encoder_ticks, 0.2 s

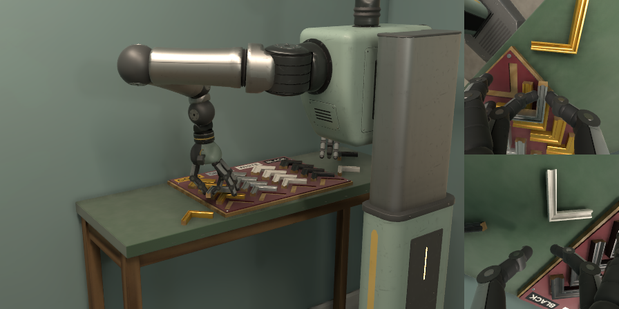R joints 96 55 -114 102 -68 3 1, 504 -320 58, 0 7 -100, -70 71 5, 26, tips 0 -23 145, 23 102 129, 0 21 147, -23 101 131. L joints 95 54 -113 122 -70 -3 21, 412 242 60, -5 -6 -100, 71 70 -8, 8, tips 0 14 144, 23 -78 145, 0 -11 146, -23 -79 145. Torso joints 733. Base. Camera -981 1088 636, 80 -53 -28, -56 -83 -1
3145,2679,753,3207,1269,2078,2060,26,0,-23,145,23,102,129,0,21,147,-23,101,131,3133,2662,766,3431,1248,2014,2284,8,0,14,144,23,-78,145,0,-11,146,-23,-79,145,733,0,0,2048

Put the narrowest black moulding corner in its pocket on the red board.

3147,2705,748,3123,1260,2103,1955,26,0,-23,145,23,102,129,0,21,147,-23,103,129,3115,2590,784,3457,1244,2003,2381,0,0,-5,135,23,-77,145,0,17,129,-23,-79,144,734,0,0,2048
